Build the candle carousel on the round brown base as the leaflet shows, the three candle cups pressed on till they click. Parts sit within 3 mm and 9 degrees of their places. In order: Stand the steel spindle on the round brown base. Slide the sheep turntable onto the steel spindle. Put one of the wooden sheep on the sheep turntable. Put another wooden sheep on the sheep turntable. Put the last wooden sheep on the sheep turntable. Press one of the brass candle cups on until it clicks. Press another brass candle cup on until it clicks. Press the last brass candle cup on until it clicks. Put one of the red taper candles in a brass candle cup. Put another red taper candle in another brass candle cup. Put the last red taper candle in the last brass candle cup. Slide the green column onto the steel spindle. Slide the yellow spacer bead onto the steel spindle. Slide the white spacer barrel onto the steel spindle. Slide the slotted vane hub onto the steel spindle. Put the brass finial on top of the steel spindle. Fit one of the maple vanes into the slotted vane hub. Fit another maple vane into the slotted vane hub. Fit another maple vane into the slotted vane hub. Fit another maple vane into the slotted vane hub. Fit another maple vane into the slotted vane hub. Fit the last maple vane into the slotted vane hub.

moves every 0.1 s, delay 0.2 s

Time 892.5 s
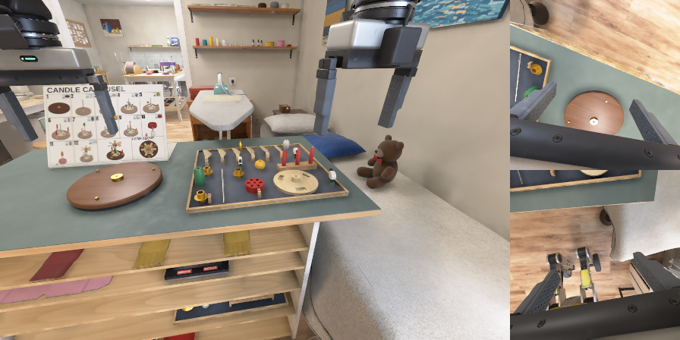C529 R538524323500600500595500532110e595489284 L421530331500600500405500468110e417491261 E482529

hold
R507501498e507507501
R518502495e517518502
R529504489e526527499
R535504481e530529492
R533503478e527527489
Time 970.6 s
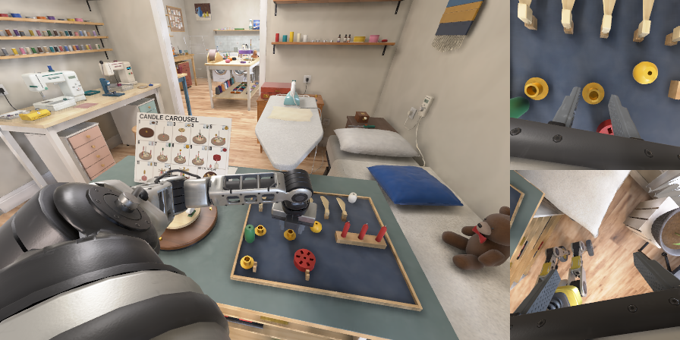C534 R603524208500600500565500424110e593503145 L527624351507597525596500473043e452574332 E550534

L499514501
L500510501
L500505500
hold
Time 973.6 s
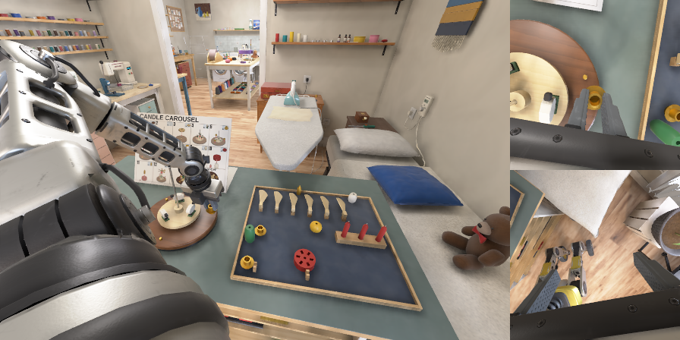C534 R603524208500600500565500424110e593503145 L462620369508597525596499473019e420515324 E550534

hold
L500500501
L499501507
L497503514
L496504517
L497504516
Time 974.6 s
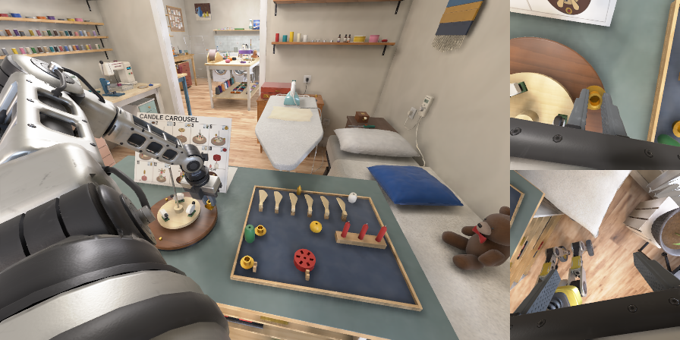C534 R603524208500600500565500424110e593503145 L461622376508597525596499473019e420519325 E550534

hold
hold
hold
hold
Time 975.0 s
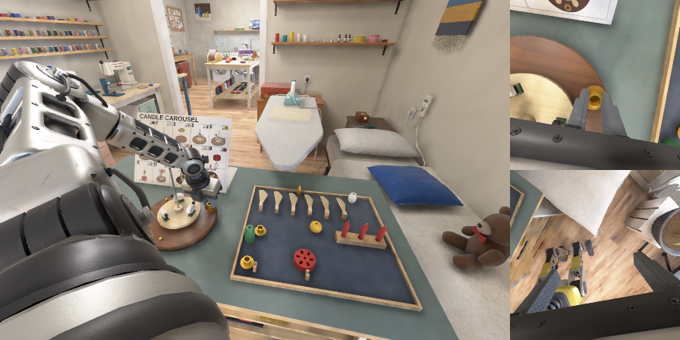C534 R603524208500600500565500424110e593503145 L460624376508597525596499473019e420521326 E550534

hold
L500504500
L500509500
L500511499
L500514499
L500516499
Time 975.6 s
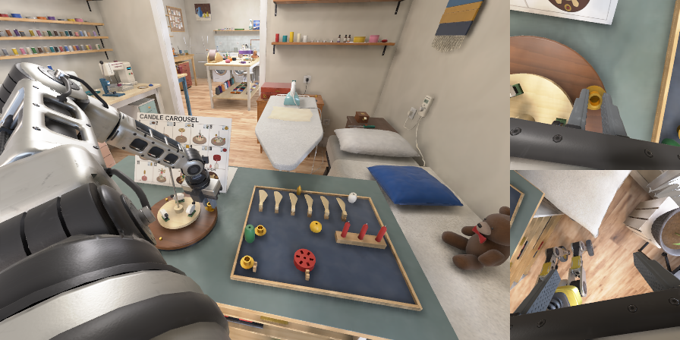C534 R603525208500600500565500424110e593503146 L460625377508596526596500473019e420522327 E550534

L500516500
hold
L500513499
L500508499
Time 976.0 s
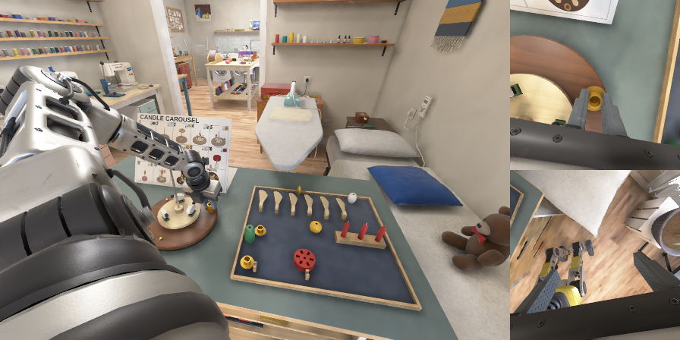C534 R603525208500600500565500424110e593503146 L460626378508596526596500473019e420523327 E550534

L500503499
L500499499
L500496499
L500495500
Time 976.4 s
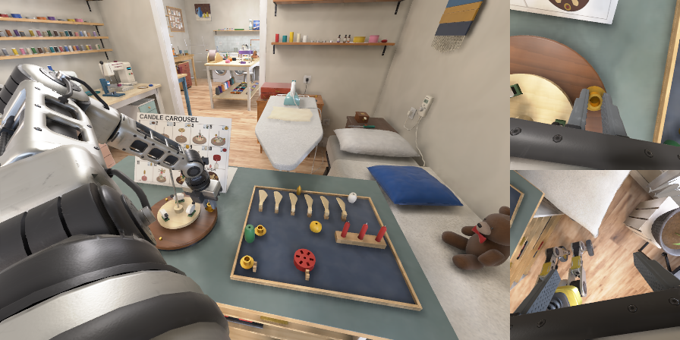C534 R603524208500600500565500424110e593503145 L460625377508596526596500473019e420522326 E550534

hold
hold
L500497500
L500499500500500500515
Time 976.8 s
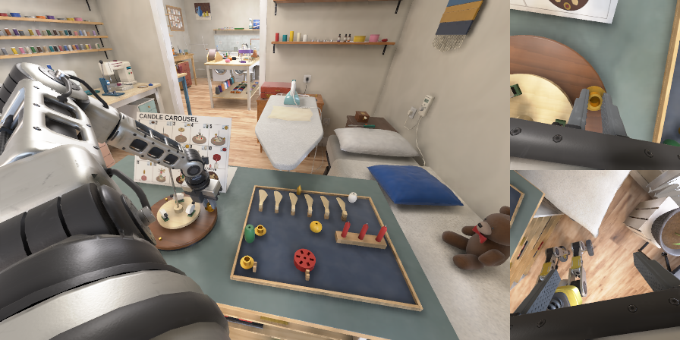C534 R603524208500600500565500424110e593503145 L460625376508597525596499472019e420522326 E550534

L500500500
hold
L500501499
hold
hold
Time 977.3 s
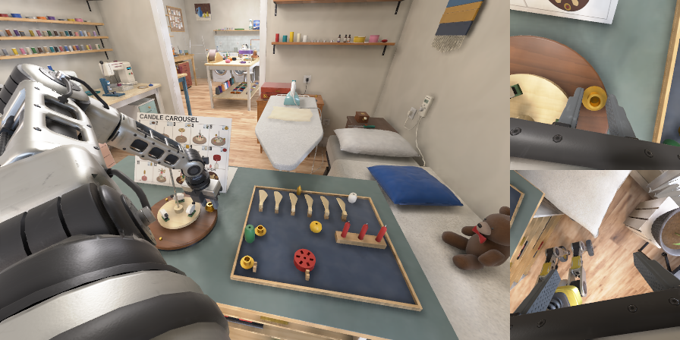C534 R603524208500600500565500424110e593503145 L460625377508597525596500472034e420522326 E550534

hold
L500488500
L504477499500500500505
L519479494503500499500
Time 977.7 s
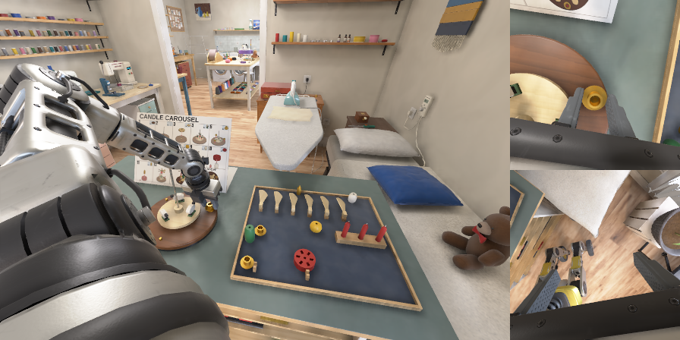C534 R603524208500600500565500424110e593503145 L460624376508597525596499472034e420520326 E550534

L535490488506500499504
L543499486507500498500
L545502485507500498500
L546504485508500498500
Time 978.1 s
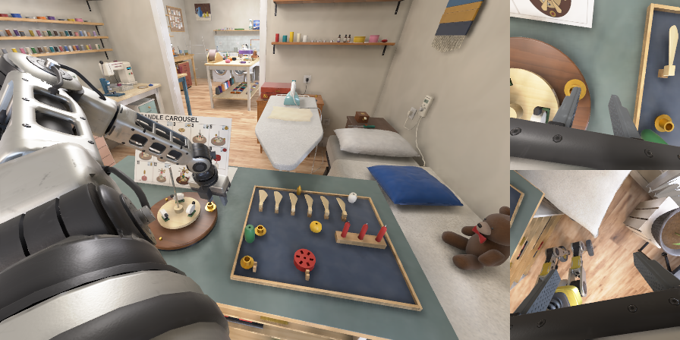C534 R603524208500600500565500424110e593503145 L473618372509594532596500472043e420521326 E550534

L546505486508500497500
L545506486508500497500
L542507486508500498500
L533508489506500498500
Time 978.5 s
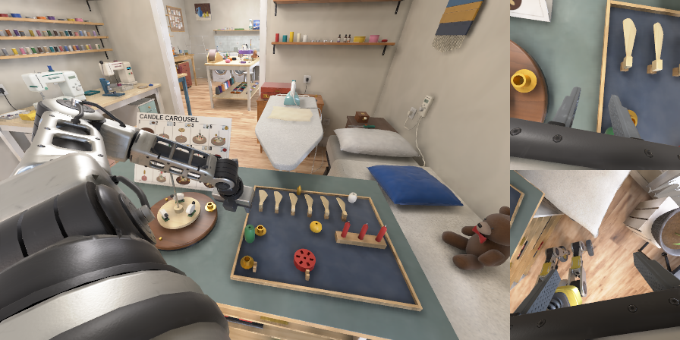C534 R603524208500600500565500424110e593503145 L492620366512590542596500472043e422540329 E550534

L523509492504500498500
L511506496e508514501
Le502502501
L500500501
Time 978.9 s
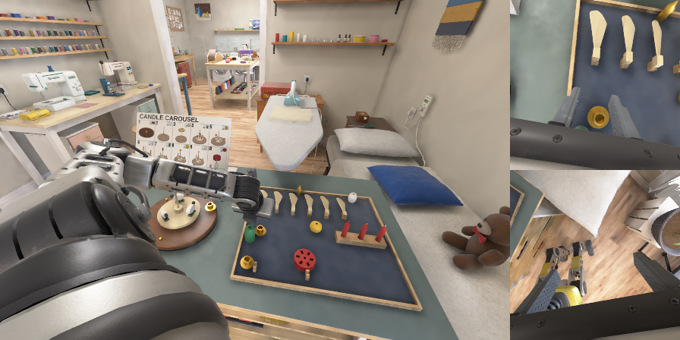C534 R603524208500600500565500424110e593503145 L503623363514587548596500473043e427554330 E550534

hold
L500500499
L500497498499503501500
L500494497497507502500
L501495495495510503500
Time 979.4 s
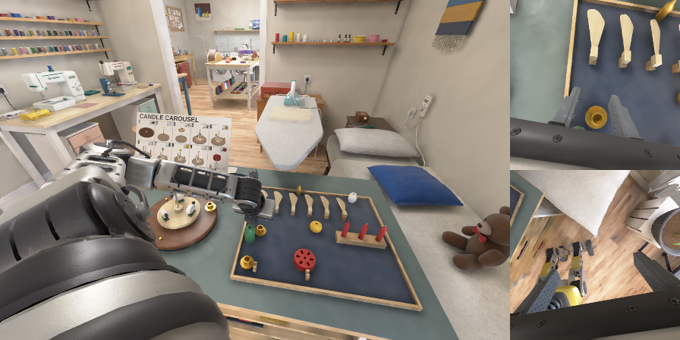C534 R603524208500600500565500424110e593503145 L503623363514587548596500472043e427553330 E550534

L502499493494512503500
L501501493494514503500
L501501493494514504500
L501500493494514504500
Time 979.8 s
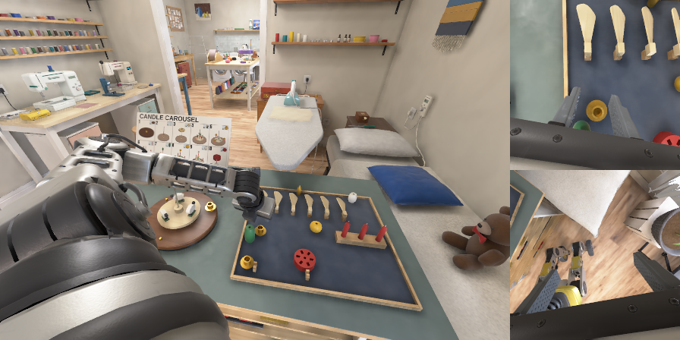C534 R603524208500600500565500424110e593503145 L504622360517590539590501457043e426550330 E550534

L502500492494514504500
L501501493494514504500
L500502493494513503500
L500504494495510502500
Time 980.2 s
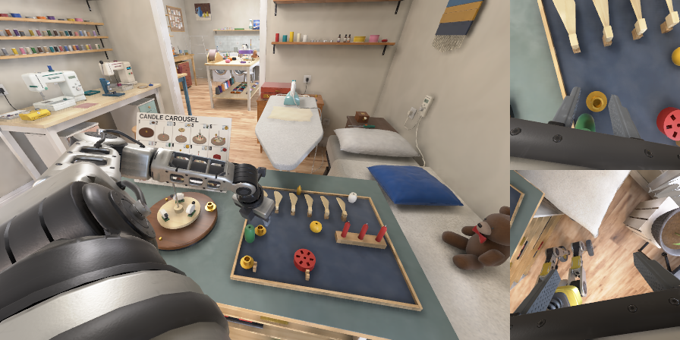C534 R603524208500600500565500424110e593503145 L504622357519594527579502439043e426549331 E550534

L500506496497507502500
L500504498498504501500
L500501499
L500500500
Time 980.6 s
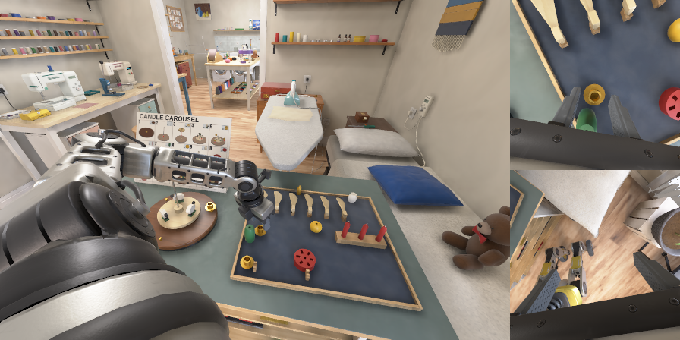C534 R603524208500600500565500424110e593503145 L504624355519597518570500429043e426549331 E550534

hold
L500502500500500500490
L500507500
L500513500
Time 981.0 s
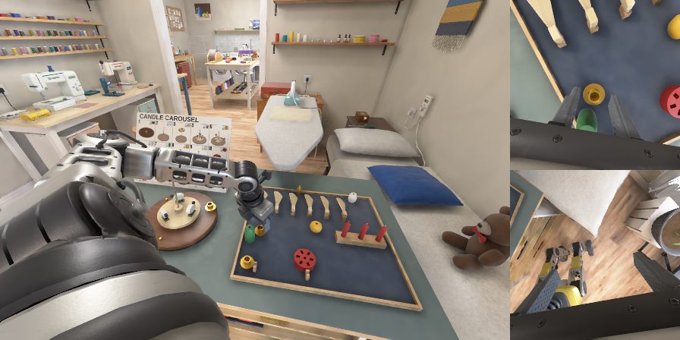C534 R603524208500600500565500424110e593503145 L504624355519597518570499428032e426550331 E550534

L501513500
L501510500
L500505500
hold
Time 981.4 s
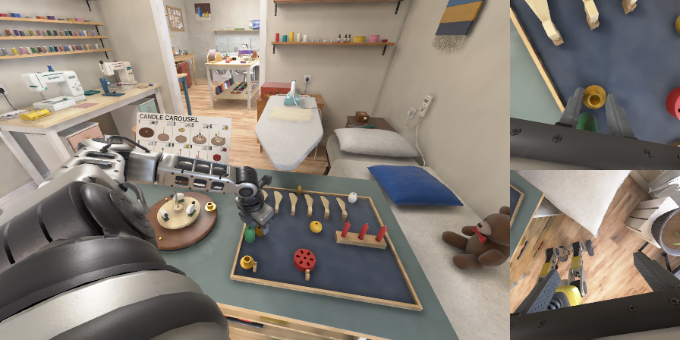C534 R603524208500600500565500424110e593503145 L505629355519597518570499428033e427552331 E550534

hold
L500500500501500501467
hold
L500500500500500500500
L500500500
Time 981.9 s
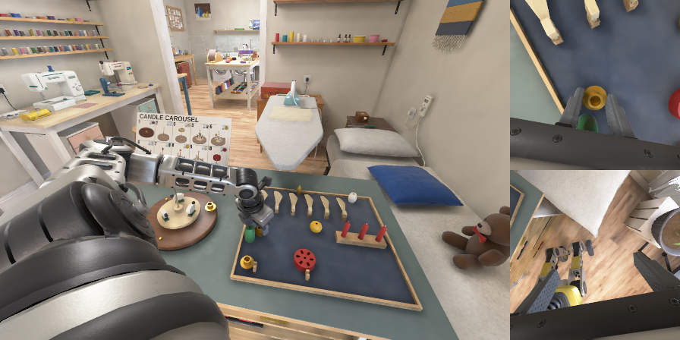C534 R603524208500600500565500424110e593503145 L504629355518597518570500428028e427553331 E550534

hold
hold
L500485500
L500468500
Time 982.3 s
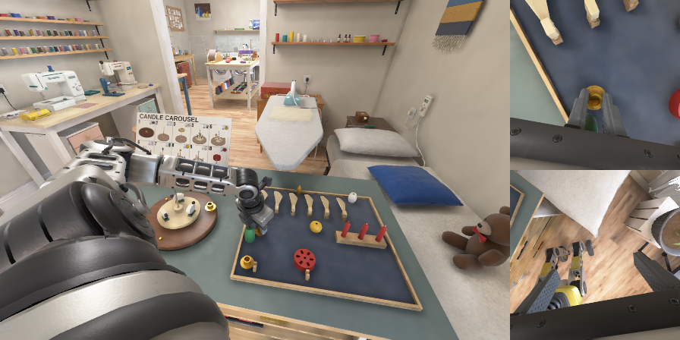C534 R603524208500600500565500424110e593503145 L504629355518597518570500428020e427553331 E550534

L498454500
L493451500500498500500
L476461501500493500500
L459475502499487500500
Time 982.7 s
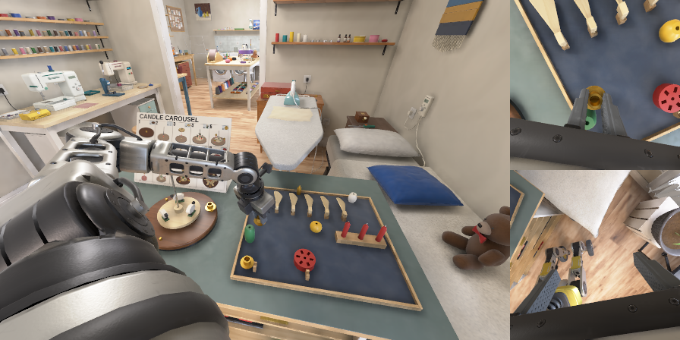C534 R603524208500600500565500424110e593503145 L503612355518596519571500429019e424542331 E550534

L449486502499484500500
L445492502500483500500e485440472
L444495503500482500500
L444495503500482500500
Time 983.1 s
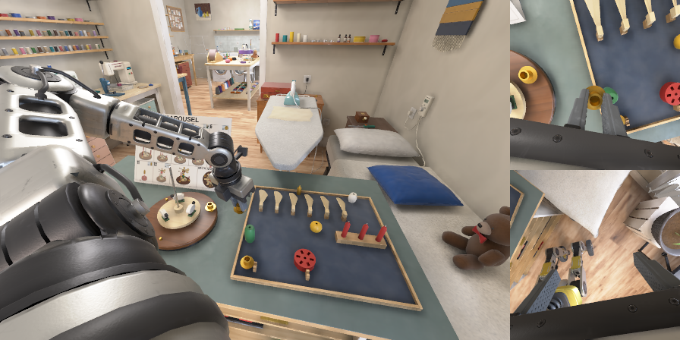C534 R603524208500600500565500424110e593503145 L483604355514597522584500446019e417516321 E550534

L444495503499483501500
L444494503500483501500
L444495506500482500500
L445498508500482500500
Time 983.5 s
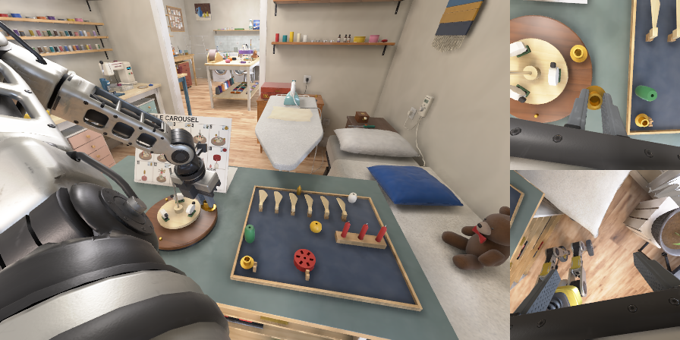C534 R603524208500600500565500424110e593503145 L459602357508597525595500470019e414500309 E550534

L446504505500483501500
L446508502500484501500
L446505507500483500500
L448501515500483500500
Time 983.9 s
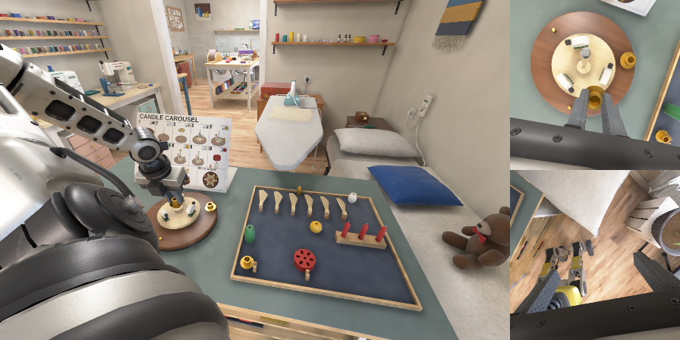C534 R603524208500600500565500424110e593503145 L438603358502597526600500493019e413496303 E550534

L455507525500484501500
L465517533500486501500
L480524539500490500500
L493527540500494500500
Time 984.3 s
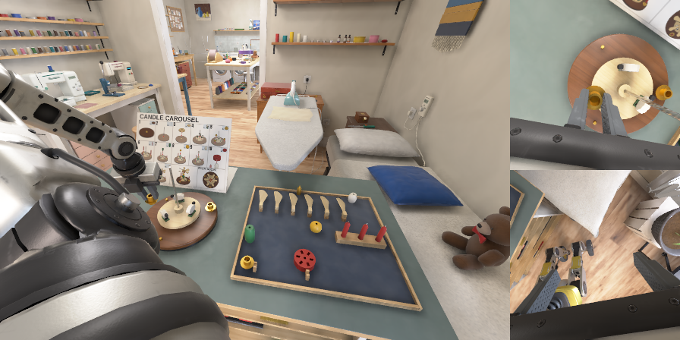C534 R603524208500600500565500424110e593503145 L416607368495597525598500519019e409503304 E550534

L501528529
L503527516
L503517506
hold
